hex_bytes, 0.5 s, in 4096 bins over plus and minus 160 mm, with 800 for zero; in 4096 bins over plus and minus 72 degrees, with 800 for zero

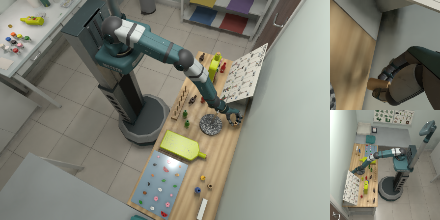R 393 1102 379, 27 70 -66, 93 0 38, 16, tips 15 30 124, 21 62 125, 3 61 125. Base. Camera 1163, -5 91 40, 100 6 0

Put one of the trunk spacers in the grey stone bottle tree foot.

4086B02FA7D078A81EFCB800800800800800800800800800800800800
